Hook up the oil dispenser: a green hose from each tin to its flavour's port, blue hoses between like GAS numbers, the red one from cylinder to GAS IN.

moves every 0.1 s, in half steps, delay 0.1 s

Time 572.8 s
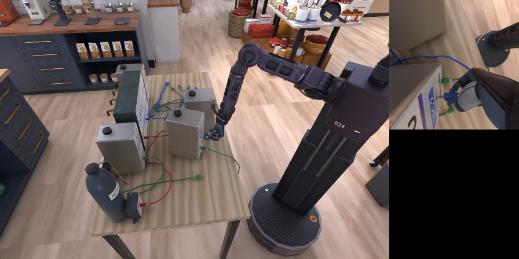C545 R516709438425552458548585520004t509528604i514551606m506538552r491536547l482535543e558603459

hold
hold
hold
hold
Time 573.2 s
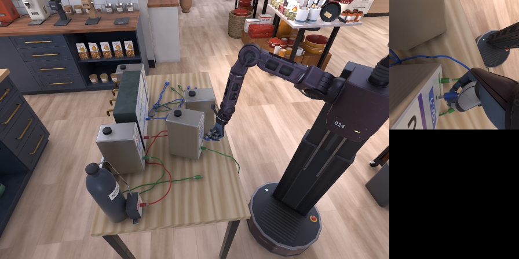C545 R516709438425552458548585520004t509528604i514551606m506538552r491536547l482535543e558603459

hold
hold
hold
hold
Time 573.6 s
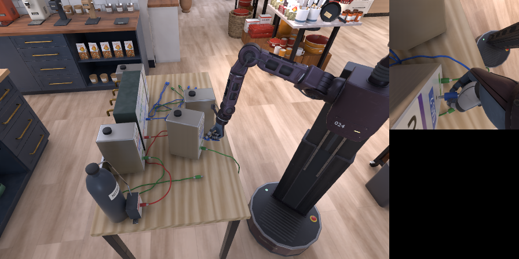C545 R516709438425552458548585520004t509528604i514551606m506538552r491536547l482535543e558603459

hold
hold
R498498500500502500500
R496498501
